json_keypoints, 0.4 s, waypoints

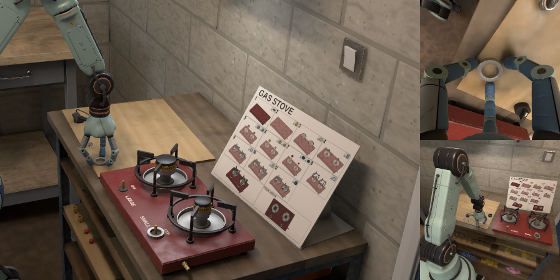R 357 -24 24, 0 0 -100, 100 6 0, 46, tips 0 -30 147, 28 16 147, -27 15 147. Base. Camera -149 -1677 988, 42 79 -46, 90 -44 7
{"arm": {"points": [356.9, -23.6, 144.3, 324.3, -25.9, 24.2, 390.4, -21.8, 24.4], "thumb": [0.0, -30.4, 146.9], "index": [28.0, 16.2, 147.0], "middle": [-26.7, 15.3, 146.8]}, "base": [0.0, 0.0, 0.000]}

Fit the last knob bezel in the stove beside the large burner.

{"arm": {"points": [356.8, -23.8, 143.4, 335.8, -25.6, 23.4, 378.3, -23.0, 23.5], "thumb": [0.0, -22.9, 146.8], "index": [21.8, 12.5, 147.0], "middle": [-20.4, 11.6, 146.8]}, "base": [-0.1, 0.0, 0.000]}
